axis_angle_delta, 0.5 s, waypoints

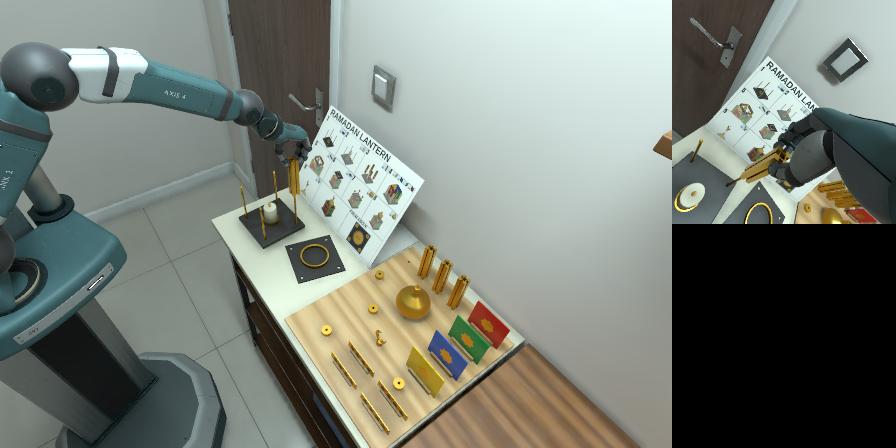R 288 619 263, 0 2 -100, 38 92 2, 17, tips 15 31 124, 24 63 126, 6 63 125. Base. Camera 818 -58 943, -34 59 -73, 85 53 3

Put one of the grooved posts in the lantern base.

position: 0.0 0.0 -1.9; gripper: 0.2; thumb: 0.2 1.4 -0.4; index: -0.1 -0.8 -0.2; middle: 0.0 -0.7 -0.3
base: 0.0 0.0 0.0
